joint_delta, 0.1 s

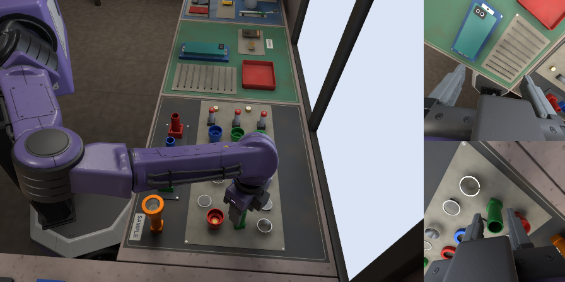R joints 127 86 41 86 65 94 -146, 440 -574 65, 0 0 -100, -90 -43 0, 41. L joints 137 -3 25 70 8 -83 50, 581 82 230, 0 0 -100, 0 -100 0, 94. Torso joints 682. Base. Camera 224 -873 722, 26 60 -75, 94 -35 4

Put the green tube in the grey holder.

R492498495498510482507500 B500500500
